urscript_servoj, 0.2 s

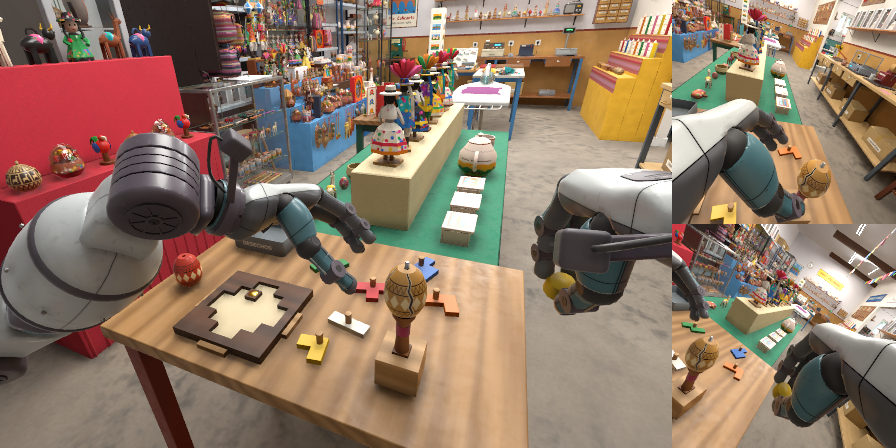R joints -10 84 33 128 -121 37 -151, 631 -399 249, 33 9 -94, 90 28 34, 18, tips 21 38 153, 34 77 154, 8 77 154. L joints 60 16 -49 126 10 -83 94, 638 -160 207, 19 -70 -69, -96 -27 0, 82, tips 21 -7 153, 33 -109 155, 9 -109 154. Torso joints 444. Base. Camera 275 -347 470, 77 45 -46, 48 -87 -4
servoj([-0.1723, 1.4640, 0.5739, 2.2293, -2.1148, 0.6479, -2.6274]) # right
rq_move(216) # right
set_thumb([0.021, 0.038, 0.153]) # right
set_index([0.034, 0.077, 0.154]) # right
set_middle([0.008, 0.077, 0.154]) # right
servoj([1.0467, 0.2748, -0.8488, 2.1904, 0.1779, -1.4440, 1.6340]) # left
rq_move(79) # left
set_thumb([0.021, -0.007, 0.153]) # left
set_index([0.033, -0.109, 0.155]) # left
set_middle([0.009, -0.109, 0.154]) # left
set_torso([0.444])
set_base([0.000, 0.000, 0.0000])

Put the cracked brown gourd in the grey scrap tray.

servoj([-0.1593, 1.4509, 0.5641, 2.2259, -2.1146, 0.6463, -2.6397]) # right
rq_move(248) # right
set_thumb([0.023, 0.054, 0.149]) # right
set_index([0.033, 0.070, 0.152]) # right
set_middle([0.009, 0.069, 0.151]) # right
servoj([1.0400, 0.1949, -0.9022, 2.1163, 0.0679, -1.4345, 1.6822]) # left
rq_move(78) # left
set_thumb([0.022, -0.006, 0.153]) # left
set_middle([0.009, -0.109, 0.155]) # left
set_base([0.000, 0.000, -0.0001])
